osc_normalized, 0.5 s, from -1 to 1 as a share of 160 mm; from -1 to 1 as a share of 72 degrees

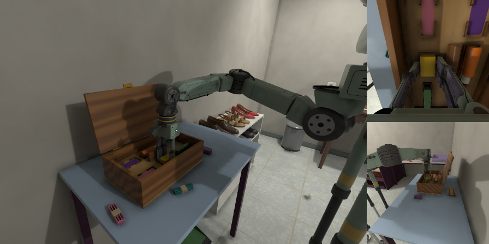R 674 280 85, 0 1 -100, 100 4 0, 39. Base. Camera 263 697 456, 58 -73 -36, -77 -63 3

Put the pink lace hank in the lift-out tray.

[0.003, 0.035, 0.197, 0.000, 0.000, 0.024, 0.18, 0.000, 0.000, 0.000]
